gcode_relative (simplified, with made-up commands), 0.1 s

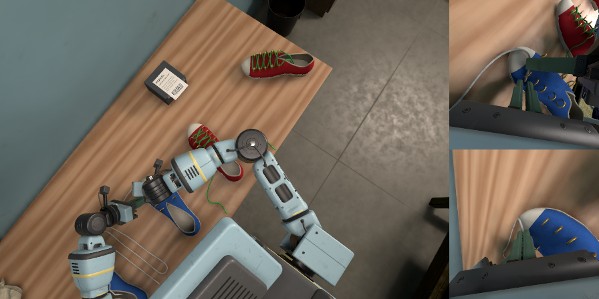R 612 -71 65, 38 19 -91, -70 -58 -41, 1. L 594 -28 53, -21 -60 -78, -78 -38 50, 7. Base. Camera 350 -181 1175, 10 -16 -98, -80 -60 1

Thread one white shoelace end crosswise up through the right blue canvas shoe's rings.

T1 G91 G1 X0.0 Y0.0 Z0.0 A0.0 B0.0 C0.0 S0.0
T2 G91 G1 X-1.1 Y-1.7 Z-1.9 A0.0 B0.0 C0.0 S8.7
